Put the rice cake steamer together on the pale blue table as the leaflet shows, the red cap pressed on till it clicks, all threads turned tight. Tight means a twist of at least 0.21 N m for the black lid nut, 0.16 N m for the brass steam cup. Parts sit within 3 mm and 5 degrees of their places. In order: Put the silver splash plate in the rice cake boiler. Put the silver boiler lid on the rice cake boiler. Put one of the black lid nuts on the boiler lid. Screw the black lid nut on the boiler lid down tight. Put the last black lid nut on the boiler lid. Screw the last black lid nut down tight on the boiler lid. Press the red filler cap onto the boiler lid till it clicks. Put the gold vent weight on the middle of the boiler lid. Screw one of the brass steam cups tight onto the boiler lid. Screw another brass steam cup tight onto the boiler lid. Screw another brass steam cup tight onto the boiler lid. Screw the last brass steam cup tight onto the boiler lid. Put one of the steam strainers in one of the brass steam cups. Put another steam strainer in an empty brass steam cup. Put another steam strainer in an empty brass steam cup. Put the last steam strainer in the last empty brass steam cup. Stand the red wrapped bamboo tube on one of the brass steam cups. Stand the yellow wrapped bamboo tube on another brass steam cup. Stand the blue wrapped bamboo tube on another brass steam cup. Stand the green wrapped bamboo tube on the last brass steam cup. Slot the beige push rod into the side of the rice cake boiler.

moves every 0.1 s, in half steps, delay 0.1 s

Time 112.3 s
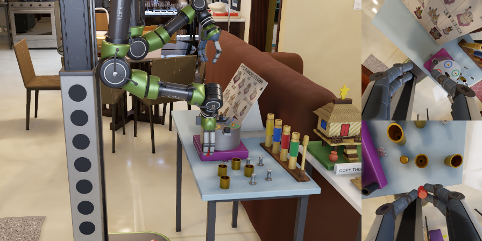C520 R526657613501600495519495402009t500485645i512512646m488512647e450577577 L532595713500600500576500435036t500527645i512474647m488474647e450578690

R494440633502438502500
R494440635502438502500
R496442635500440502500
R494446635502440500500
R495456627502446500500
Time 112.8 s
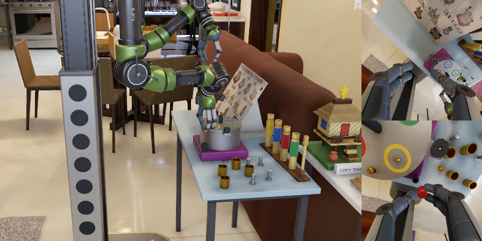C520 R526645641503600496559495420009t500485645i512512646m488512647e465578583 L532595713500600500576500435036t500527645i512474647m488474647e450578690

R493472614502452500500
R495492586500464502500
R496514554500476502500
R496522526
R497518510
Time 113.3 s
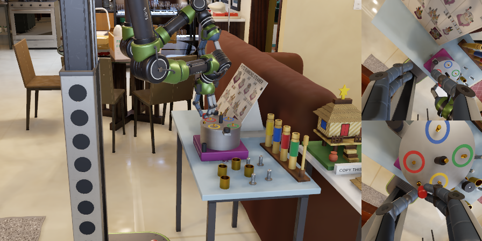C520 R526641660503600496579495439009t500485645i512512646m488512647e474577592 L532595713500600500576500435036t500527645i512474647m488474647e450578690

hold
hold
hold
hold
hold
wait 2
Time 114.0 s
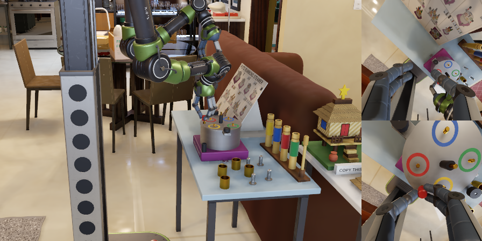C520 R525644661503600497580496440009t500485645i512512646m488512647e475576593 L532595713500600500576500435036t500527645i512474647m488474647e450578690

R500500498495500503500m500487494
R500502500493500505500
R500504500
R498504500
R498506498
R498506498
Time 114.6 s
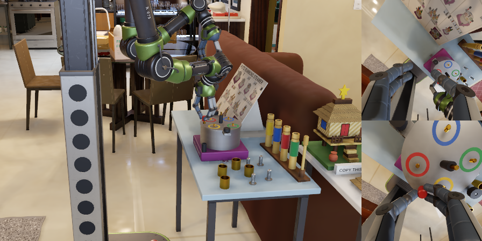C520 R525644661501600494580496440009t500485645i512512646m488511646e477576595 L532595713500600500576500435036t500527645i512474647m488474647e450578690

R498510498
R498512498
R498512498
R498508500
R498504500
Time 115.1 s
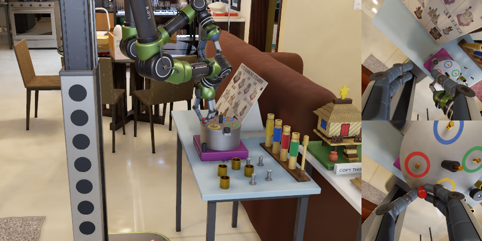C520 R525647661501600494580496440009t500485645i512512646m488511646e477576595 L532595713500600500576500435036t500527645i512474647m488474647e450578690

hold
hold
Rt500514494i500490496m500485493
Rt500522489i500484493m500479489
Rt500523489i500483493m500478489
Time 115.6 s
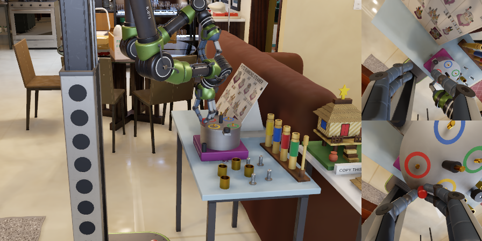C520 R525647661501600494580496440009t500485645i512512646m488511646e477576595 L532595713500600500576500435036t500527645i512474647m488474647e450578690

R498502498t500523489
R498504498m500478489
R498506498
R498508498
R498510498
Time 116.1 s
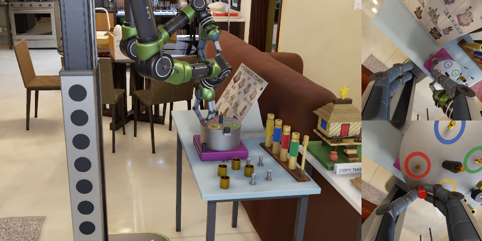C520 R525647661501600494580496440008t500486644i512511646m488511646e478576595 L532595713500600500576500435036t500527645i512474647m488474647e450578690

R498512498
hold
hold
R498500500
hold
hold
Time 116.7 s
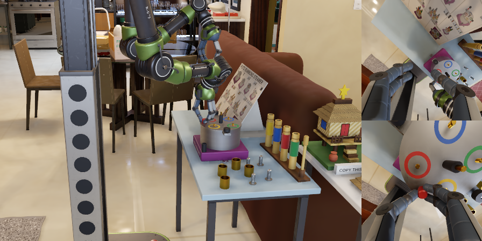C520 R525648661501600494580496440008t500486644i512511646m488511646e478576595 L532595713500600500576500435036t500527645i512474647m488474647e450578690

hold
hold
R498498500t500522489m500477488
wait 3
R498504500t500515494i500489496m500484493 Lt500504500i500496500m500496500
R498510500t500504499i500497499m500496499
Rt500499500i500501500m500501500 Lm500497500
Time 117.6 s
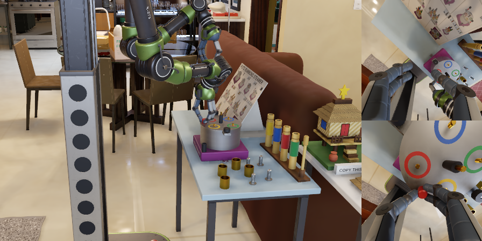C520 R525648661501600494580496440009t500486644i512512646m488512646e478576595 L532594713500600500576500435041t500530645i512471647m488471647e450578690

Rt500498500i500502500m500502500
Rt500496500i500503500m500503500
R500504498t500494500i500506500m500506500
R500488498t500487501i500512500m500512499
R499468494500502500500t500485502i500514501m500511500 L497498495
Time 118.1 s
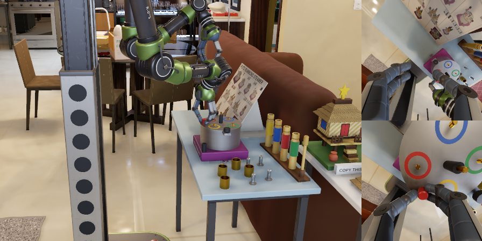C520 R525648661501600494580496440017t500483644i512516646m488517647e478576596 L532595713500600500576500435043t500531645i512470647m488470647e450578690

R503448478500510498500i500508500m500506500 L492492487
R506436456500522498500t500499501i500502501 L486492472
R515432427500538498500t500503500i500499500 L478504444500502500500
R520430404503552496500 L476520418
R525432386503562496500i500499500 L477540397502504500500
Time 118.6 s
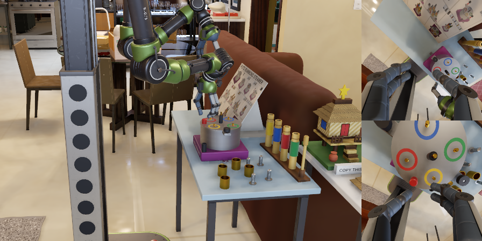C520 R528636652501600494568495427035t500473645i512526646m488525646e471577588 L529595706500600500576500435043t500531645i512470647m488470647e444578688

R526432379503566496500 L481552386
R528434377502566498500 L483562382
R528436379502566498500 L489568383500502500500
R528436379500568498500 L495572384
R528436379501568496500 L499574385500502500500
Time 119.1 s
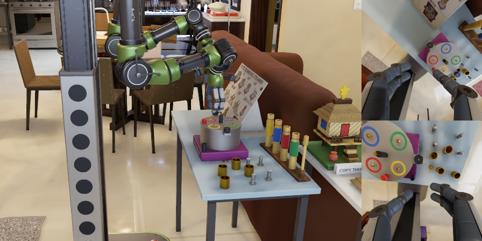C520 R533623629500600497532497405034t500473645i512525647m488525646e461578580 L526606684499600502574502433043t500531645i512470647m488470647e433576688

R528436377500568498500 L501574385500502500500
R528436377500566498500 L505576385
R528436377500566498500 L509576386500502500500
R528436377500564498500 L513578387
R528436377500564498500 L516580389500502502500
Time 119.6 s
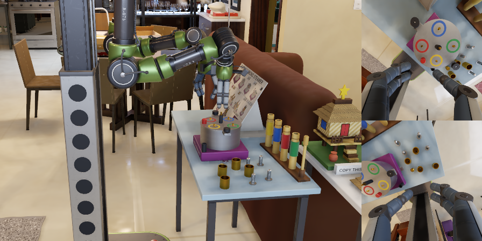C520 R539609601500600499479499402034t500473645i512525647m488525646e453578580 L527624658498600503573504432044t500531645i512470647m488470647e434577696

R530436377500562500500 L520582392
R529438383500558500500 L524584394498504500500
R526444395500552500500 L527586397498504500500
R521454416500542500500 L531588401500506500500
R513468439500530500500 L534590404
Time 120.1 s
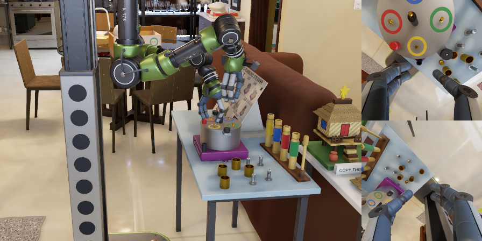C520 R545597578500600500443500418034t500473645i512525647m488525646e459578581 L532642637497600504572505430044t500531645i512470647m488470647e448578692

R507480465498518500500 L538594411500506500500
R500490484498508500500 L540596419498506500500
L540598433498508500500
R498498500 L536592451498508500500
L527578470
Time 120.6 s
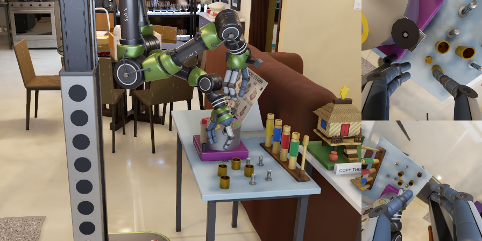C520 R546594573500600500437500423034t500473645i512525647m488525646e461578581 L539660621497600505568506427044t500531645i512470647m488470647e462577682

L516558484498504500500
L507534495
hold
hold
L498500502
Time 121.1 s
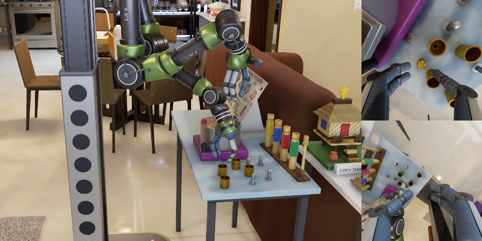C520 R546594573500600500437500423034t500473645i512525647m488525646e461578581 L542670618497600504567505426044t500531645i512470647m488470647e470575676

hold
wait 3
R497498504
hold
hold
hold
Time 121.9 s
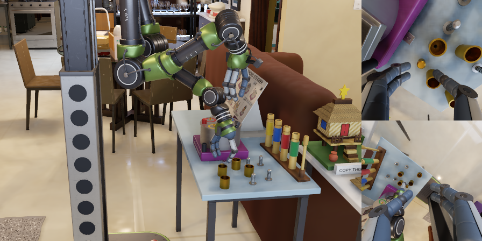C520 R546594574500600500437500423034t500473645i512525647m488525646e461578581 L542670618497600504567505426044t500531645i512470647m488470647e470575676

L500510502t500496500i500504500m500505500
L499522504t500495500i500505500
L499536504i500505500m500505500
L500544502t500495500i500505500m500506500
L500542500t500495500i500505500m500505500
L500534502i500505500m500506500
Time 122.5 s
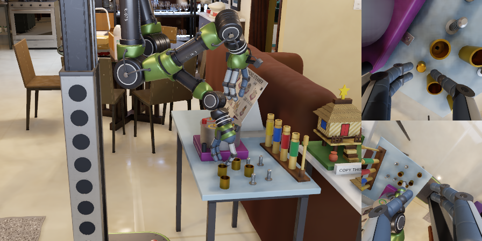C520 R546594574500600500437500423034t500473645i512525647m488525646e461578581 L543676618497600504567505426031t500525645i512476647m488477647e475574673

L498520500t500495500i500505500m500506500
Lt500496500i500505500m500506500
Lt500496500i500505500m500506500
Lt500496500i500505500m500506500
Lt500496500i500505500m500506500
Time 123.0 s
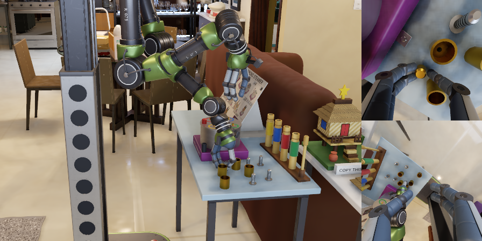C520 R546594574500600500437500423034t500473645i512525647m488525646e461578581 L543680618497600504567505426017t500518645i512483647m488485647e476573671

Lt500499500i500501500m500502499
Lt500496498i500503498m500504498
Lt500491496i500506497m500507496
Lt500489496i500508497m500508497
Lm500508497
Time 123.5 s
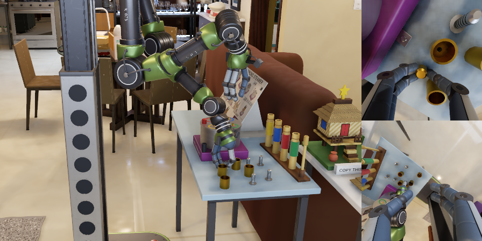C520 R546594574500600500437500423034t500473645i512525647m488525646e461578581 L543680618497600504567505426013t500516645i512485646m488487646e476573671

hold
hold
L498482502
L498462502
L495432503500496500500
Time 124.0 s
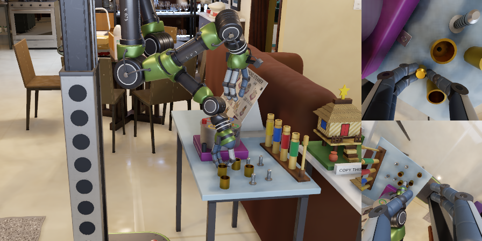C520 R546594574500600500437500423034t500473645i512525647m488525646e461578581 L543678618497600504567505426012t500516645i512485646m488487647e475573673

L491408509502494500500
L483388518502492500500
L478378527502492500500
L475378545502492502500
L479384562
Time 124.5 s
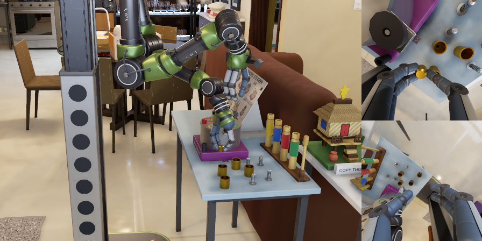C520 R546594574500600500437500423034t500473645i512525647m488525646e461578581 L540658621497600504570505429012t500516645i512485646m488487646e465577680

L486396581502494502500
L496406594502494502500
L507420606502492502500
L515432615502492502500
L521444618502490502500
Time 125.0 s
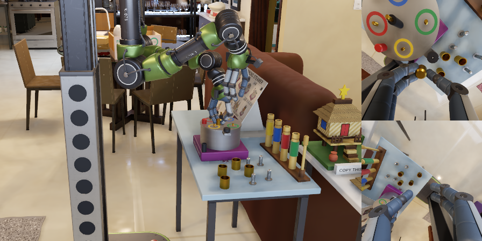C520 R546594574500600500437500423034t500473645i512525647m488525646e461578581 L539638639495600504573506432012t500516645i512485646m488487646e454578689

L523452617502488500500
L519468604502486500500
L512484585502488500500
L504506557504490501500
L497522532
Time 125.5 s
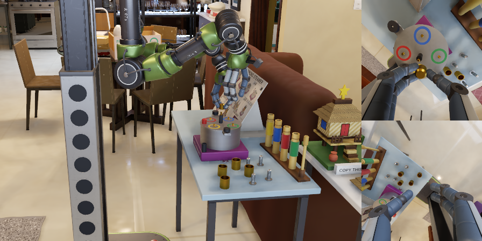C520 R546594574500600500437500423034t500473645i512525647m488525646e461578581 L544631661494600504579507439012t500516645i512485646m488487646e449578691

L496522514502496500500
hold
hold
hold
hold
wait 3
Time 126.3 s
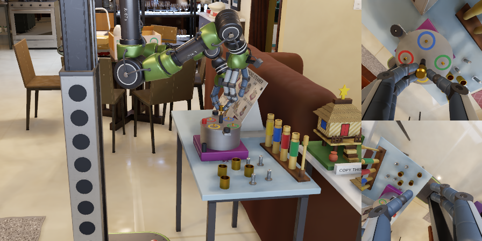C520 R546594574500600500437500423034t500473645i512525647m488525646e461578581 L543634663494600505580508441012t500516645i512485646m488487646e449578691

L500500500
L500500500502500502500
L500502500
L500506500
L498508500
L498508500
L498506502
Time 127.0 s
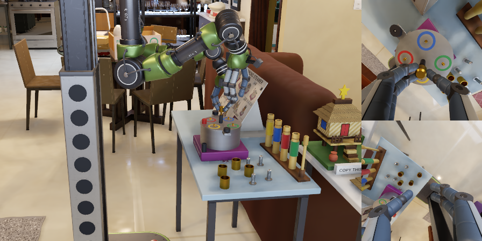C520 R546594574500600500437500423034t500473645i512525647m488525646e461578581 L544635663493600506580509441012t500516645i512485646m488487646e450578691

L498508502
L498512502
L498514500
L498514500
L498512500
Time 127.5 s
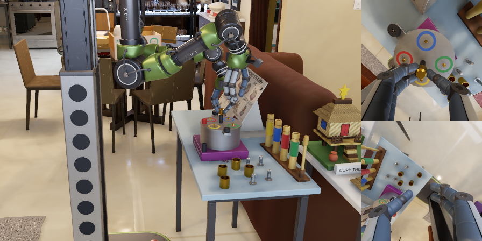C520 R546594574500600500437500423034t500473645i512525647m488525646e461578581 L544637663493600506580509441012t500516645i512485646m488487646e450578691

L498508500
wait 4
Lt500494498i500506498m500507498
Lt500498499i500502499m500502499
Lt500501500i500499500m500499500
L498498502t500502500i500498500m500498500
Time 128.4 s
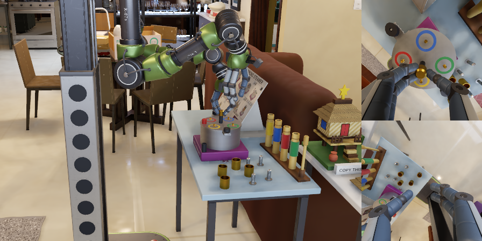C520 R546594574500600500437500423034t500473645i512525647m488525646e461578581 L544639663493600506580509441014t500517645i512485646m488486647e450578691

L496482499500502500500t500503500i500497500m500497500
L495466495500506500500t500504500i500496500m500496500
L488460474500510500500t500513500i500488500m500485500
L481470451498516500500t500519501i500482501m500480500
L478494418498520500500t500515500i500484500
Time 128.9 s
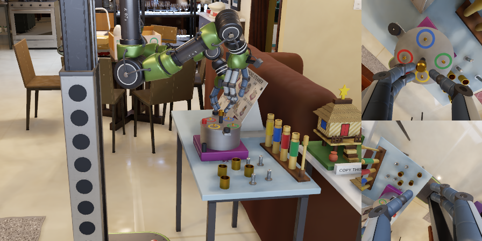C520 R546594574500600500437500423034t500473645i512525647m488525646e461578581 L542634659493600506577509437039t500530645i512473647m488473647e449578691

L477518394496522499500t500508500
L482538376496520497500
L489552371496518497500
L495564372496516497500
L498572374496516497500
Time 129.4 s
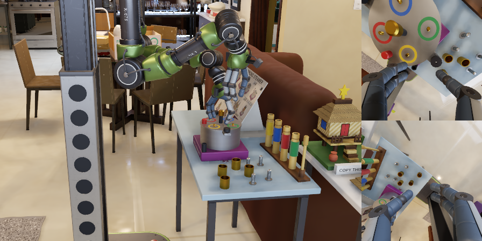C520 R546594574500600499437500423034t500473645i512525647m488525646e461578581 L539641635495600506567508426056t500537645i512463646m488464647e455578688

L502578379497518495500
L505582383497520495500
L510582394496522497500
L512580407496524497500
L510570433496522497500
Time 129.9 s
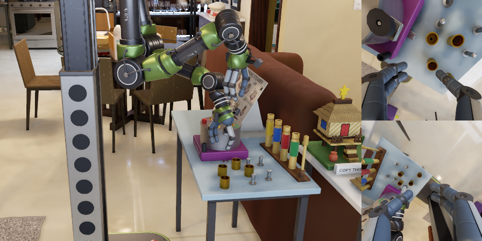C520 R546594574500600499437500423034t500473645i512525647m488525646e461578581 L540658611497600505556506417057t500537645i512463646m488464647e469575676

L506556458496516499500
L503534480496510499500
hold
hold
hold
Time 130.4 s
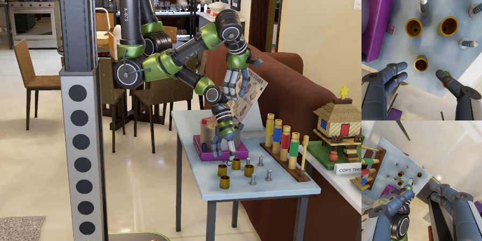C520 R546594574500600500437500423034t500473645i512525647m488525646e461578581 L541666606498600504549505413057t500537645i512463646m488464647e474573670

hold
hold
L500510502t500495500i500505500m500505500
L501522504
L501538504t500495500i500505500m500505500
L500546502t500495500i500505500m500505500
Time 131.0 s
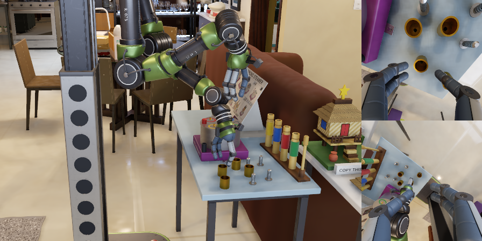C520 R546594574500600500437500423034t500473645i512525647m488525646e461578581 L542668606498600504549504413049t500533645i512467646m488467647e476572669

L498546502t500495500i500505500m500505500
L498536502t500495500i500505500m500505500
L498522502t500495500i500505500m500505500
Lt500495500i500505500m500505500
Lt500495500i500505500m500506500
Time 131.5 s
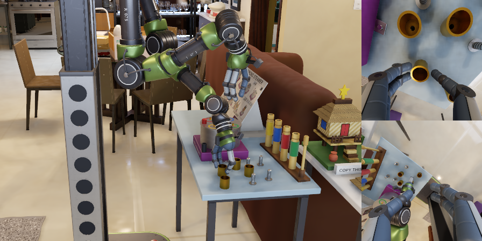C520 R546594574500600500437500423034t500473645i512525647m488525646e461578581 L542676606498600504549504413036t500527645i512473646m488474647e480570665

Lt500495500i500505500m500506500
Lt500501500i500501500m500501500
Lt500495498i500504499m500505498
Lt500489496i500508498m500509497
Lt500484494i500511496m500512496
Lt500485495
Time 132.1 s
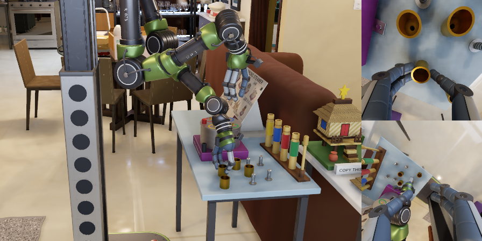C520 R546594574500600500437500423034t500473645i512525647m488525646e461578581 L542676606498600504549504413028t500523645i512477646m488478647e480570665

Lm500512496
Li500511497
hold
L498490502
L497474504
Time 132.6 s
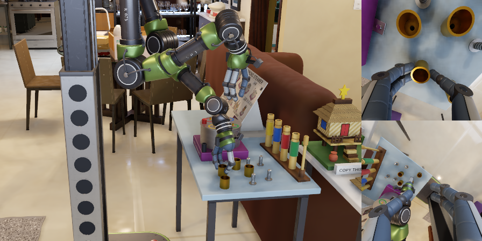C520 R546594574500600500437500423034t500473645i512525647m488525646e461578581 L542676606498600504549504413027t500522644i512478646m488478646e480570665

L491450509500502500500
L483428520500506500500
L472410538500508500500
L465400558500508500500
L463400575500506500500
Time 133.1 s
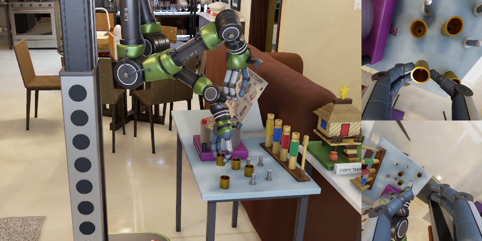C520 R546594574500600500437500423034t500473645i512525647m488525646e461578581 L538662611498600504546504411027t500522644i512478646m488478646e468576676

L463404587
L465414598502504500500
L470420605
L475428612
L479434616
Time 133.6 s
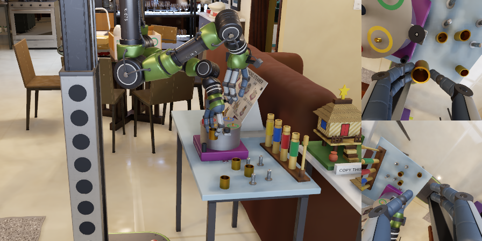C520 R546594574500600500437500423034t500473645i512525647m488525646e461578581 L533645629499600504544504410027t500522644i512478646m488478646e455578688

L482442621
L487450626
L493462628502502500500
L501474630502504500500
L507492618
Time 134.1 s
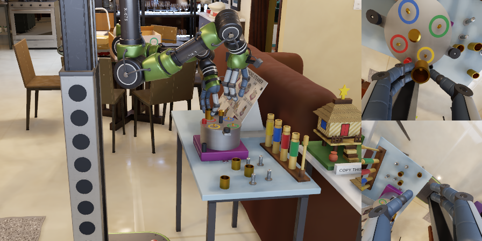C520 R546594574500600500437500423034t500473645i512525647m488525646e461578581 L530634657499600504543504410027t500522644i512478646m488478646e440578693

L513512601502504500500
L513528575502504500500
L510536544502504500500
L505532521
L499520508500502500500
